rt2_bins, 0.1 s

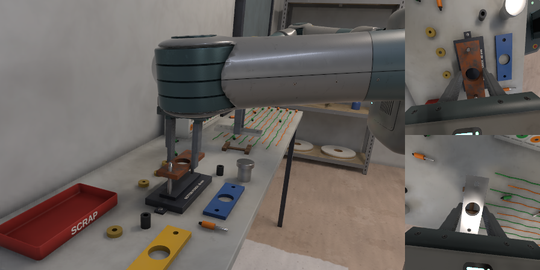R 482 -340 881, 0 0 -100, -7 -100 0, 56. L 582 56 890, 0 1 -100, -99 16 0, 56. Base. Camera 381 786 1194, 20 -94 -29, -97 -22 6

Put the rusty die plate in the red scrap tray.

0 131 139 139 128 128 116 164 128 128 136 128 128 128 164 128 128 128
